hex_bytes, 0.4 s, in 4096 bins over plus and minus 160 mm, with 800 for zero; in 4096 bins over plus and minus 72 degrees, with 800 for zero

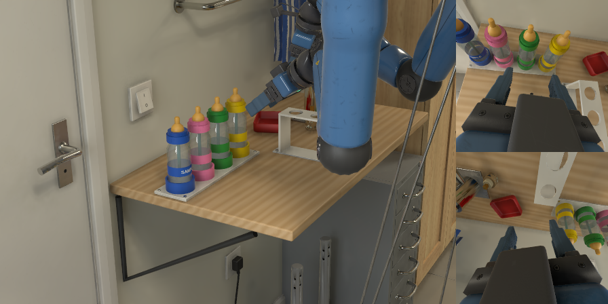R 151 522 1847, -26 93 26, -28 18 -94, 62. L 66 552 1676, -62 64 45, 59 0 81, 68. Base. Camera 731, -1 37 93, 100 2 0

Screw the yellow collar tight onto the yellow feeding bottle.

done
